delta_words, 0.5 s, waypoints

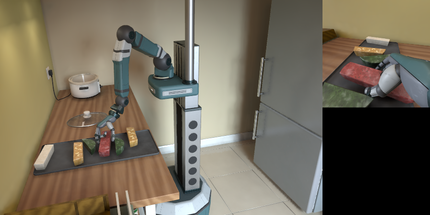R -320 674 1205, 14 78 -60, -99 9 -12, 40, tips 15 9 124, 15 84 125, 6 44 74. Base. Camera 711, -1 38 92, 100 4 0

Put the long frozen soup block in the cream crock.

R down 4 tipaway 0 close 9t500506500i500495500m500500500 B500500500
